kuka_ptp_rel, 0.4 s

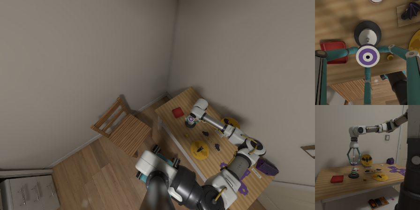R joints 76 27 -98 108 73 -80 -121, 509 -19 143, 0 0 -100, -92 -40 0, 50, tips 0 -31 199, 28 16 199, -27 16 200. Torso joints 490. Base. Camera 30 27 1214, 37 24 -90, 54 -84 0

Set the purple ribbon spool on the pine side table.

PTP_REL {A1 -4.20, A2 -4.88, A3 -4.00, A4 3.19, A5 -6.42, A6 0.95, A7 9.84}
GRIP(35.5)
